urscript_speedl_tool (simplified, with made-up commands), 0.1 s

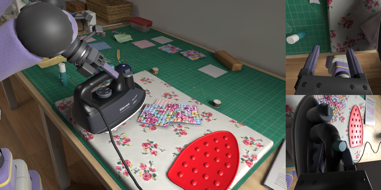R -78 322 581, 72 68 13, 66 -61 -45, 30. L -230 335 757, 22 97 13, 50 0 -86, 54. Camera 530, 3 55 84, 100 -5 0

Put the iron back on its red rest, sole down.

right: speedl(in_tool([-0.045, 0.186, 0.103, 0.00, 0.00, 0.00]), a=5)
right: rq_move(255)
left: speedl(in_tool([0.000, 0.000, 0.000, 0.00, 0.00, 0.00]), a=5)
left: rq_move(52)
